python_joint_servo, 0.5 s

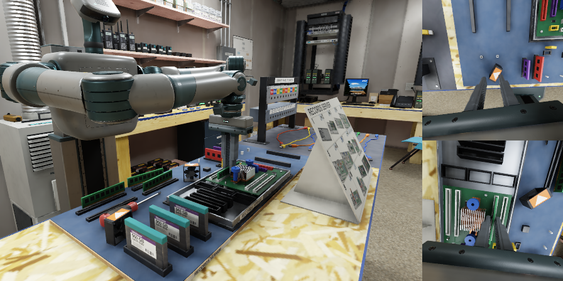R joints 86 -1 -85 82 -94 94 -10, 574 131 51, -1 0 -100, -100 -5 1, 13. L joints 111 79 -101 133 99 -95 -117, 404 405 116, 0 0 -100, 16 -99 0, 32. Torso joints 636. Camera 993 -475 325, -61 75 -24, 78 63 0
right.servo_j([1.507, -0.015, -1.481, 1.437, -1.643, 1.649, -0.175])
right.gripper.move(0.013)
left.servo_j([1.934, 1.384, -1.755, 2.321, 1.736, -1.650, -2.039])
left.gripper.move(0.032)
torso.move(0.636)

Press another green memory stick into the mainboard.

right.servo_j([1.549, 0.006, -1.450, 1.475, -1.603, 1.685, -0.155])
left.servo_j([1.934, 1.384, -1.756, 2.322, 1.735, -1.650, -2.038])
